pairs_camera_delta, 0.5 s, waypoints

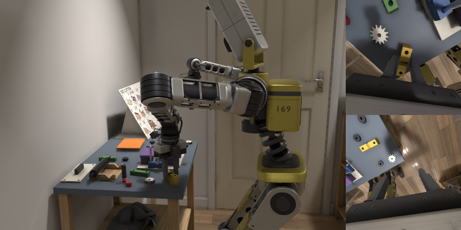R 109 -47 1735, 3 98 21, 42 -20 88, 75. L -7 215 1260, 2 98 21, 85 -13 51, 33. Base. Camera 511, -2 -98 -21

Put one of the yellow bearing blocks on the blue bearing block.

R: position x=+0 y=+0 z=+0 | L: position x=+0 y=-16 z=-3 grip=-33 | base forward=+0 left=+0 turn_left=+0.0
